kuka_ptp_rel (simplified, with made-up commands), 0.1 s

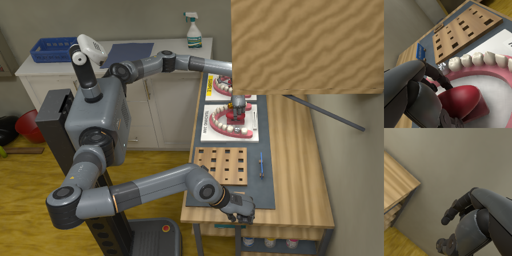R joints 85 114 -85 120 88 -50 30, 540 -429 330, 0 -1 -100, 100 -1 0, 13, tips 17 26 123, 25 66 125, 6 44 75, -13 40 67. L joints 52 59 -55 62 117 -74 -86, 607 334 73, 1 0 -100, -4 100 0, 32, tips 17 -13 124, 26 -77 125, 6 -45 64, -14 -43 57. Torso joints 769. Camera 473 -1008 1270, -6 73 -69, 100 -1 -9

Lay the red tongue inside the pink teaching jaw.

R: GRIP(13.0)
L: PTP_REL {A1 -0.26, A2 0.03, A3 -0.02, A4 0.33, A5 -0.06, A6 0.29, A7 0.07}
L: GRIP(16.1)
